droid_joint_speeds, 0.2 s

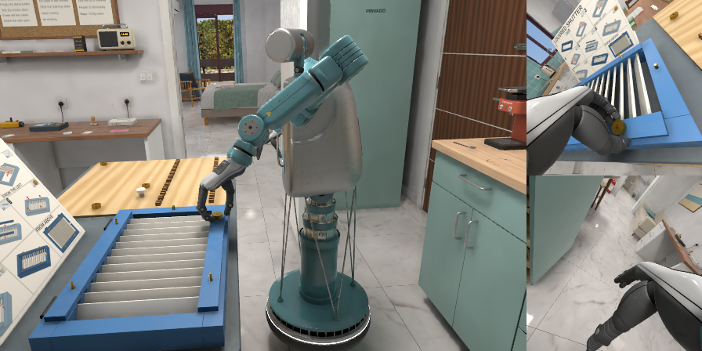R joints 27 111 -79 143 -10 -33 102, 261 -395 795, -8 0 -100, 100 0 -8, 96, tips 15 -12 123, 21 106 124, 4 106 125. L joints 51 136 -77 121 75 -24 52, 261 621 947, -1 0 -100, -76 -65 1, 33, tips 15 -23 124, 21 -70 125, 4 -70 125. Torso joints 247. Base. Camera 20 1445 1340, 14 -93 -33, -99 -14 -2

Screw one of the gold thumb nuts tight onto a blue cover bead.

[0.00, 0.00, 0.01, -0.01, 0.01, 0.01, -0.01, 0.00, 0.000, 0.000, 0.000, 0.000, 0.000, 0.000, 0.000, 0.000, 0.000, 0.32, -0.27, 0.24, 0.30, -0.94, -1.50, 2.07, 0.66, 0.000, 0.000, 0.000, 0.000, 0.000, 0.000, 0.000, 0.000, 0.000, 0.000, 0.000, 0.000, 0.00]
